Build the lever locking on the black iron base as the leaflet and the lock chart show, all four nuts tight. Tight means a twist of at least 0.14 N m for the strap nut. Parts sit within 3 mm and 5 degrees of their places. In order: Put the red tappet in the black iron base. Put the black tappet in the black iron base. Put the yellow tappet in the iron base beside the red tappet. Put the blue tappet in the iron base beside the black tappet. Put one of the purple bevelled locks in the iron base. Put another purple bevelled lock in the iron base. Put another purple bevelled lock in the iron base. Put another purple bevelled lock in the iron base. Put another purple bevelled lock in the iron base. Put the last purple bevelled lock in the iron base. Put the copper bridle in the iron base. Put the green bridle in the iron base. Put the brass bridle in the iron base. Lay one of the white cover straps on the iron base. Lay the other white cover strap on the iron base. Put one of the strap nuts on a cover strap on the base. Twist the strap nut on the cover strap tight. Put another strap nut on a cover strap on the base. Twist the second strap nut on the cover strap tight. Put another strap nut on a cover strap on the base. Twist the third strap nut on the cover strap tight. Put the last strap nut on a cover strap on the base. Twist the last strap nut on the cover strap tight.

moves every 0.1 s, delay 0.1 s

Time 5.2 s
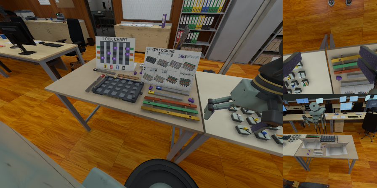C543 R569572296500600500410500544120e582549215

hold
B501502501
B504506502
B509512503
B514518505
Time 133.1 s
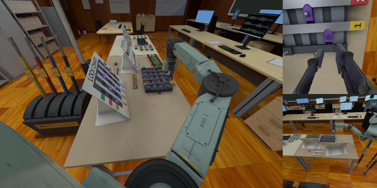C543 R546603402500600501600500502028e561555316

R516499440499512501500
R516500440499512501500
R517500438499513501500
R517500438499514501500
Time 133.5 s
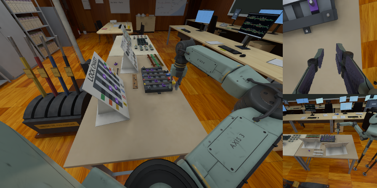C543 R552601378500600501599500485028e577550294

R517501439499514501500
R517501439498514501500e517497441
R516501439498514501500e514502442
R516501438499514501500e514514441
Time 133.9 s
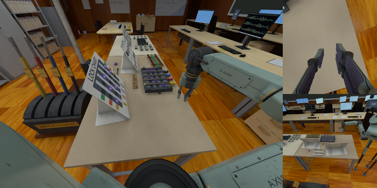C543 R560602352500600501594500465028e586547269

R517501438499514500500e510515440
R517501440499513500500
R516500439499513501500
R516500440499512501500
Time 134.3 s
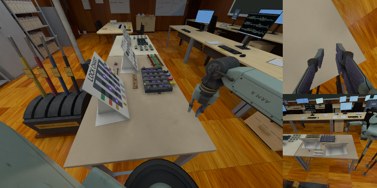C543 R566602327500600501585500448028e590551242

R516501442499510501500
R514501446498509500500e481501443
R511500457499506500500e481498456
R507500472499504500500
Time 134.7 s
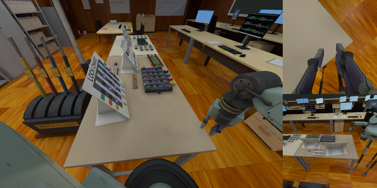C543 R573602304500600501577500436028e584553217

R503501487
hold
hold
hold
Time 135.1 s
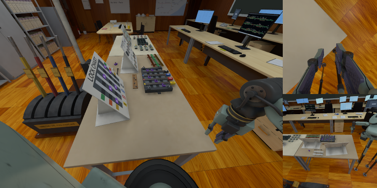C543 R574602298500600501575500434028e580553209

B499502500
B496505501
B491509503
B487513505
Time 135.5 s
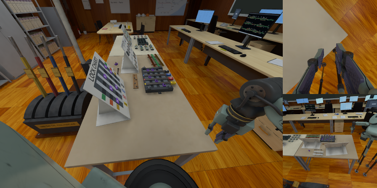C543 R574602298500600500575500434028e581553209

B483517506
B479521507
B475525508
B472529509
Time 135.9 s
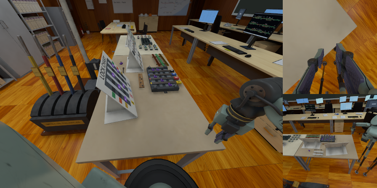C543 R574602298500600500575500434028e582553209

B470532510
B466535511
B464537512
B461540512
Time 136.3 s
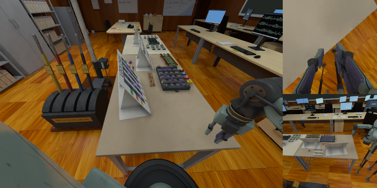C543 R574602298500600500575500434028e583553209

B460542513
B458543514
B457544514
B457544514
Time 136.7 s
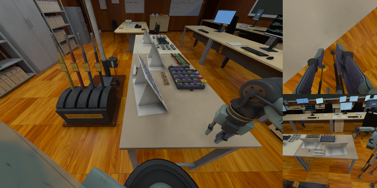C543 R574602298500600500575500434028e583553209

B456545514
B456544514
B457543514
R501500500 B458543514
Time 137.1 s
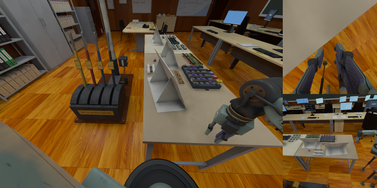C543 R574602299500600500575500434028e584553209

B459543514
B461540513
B463538512
B465536511
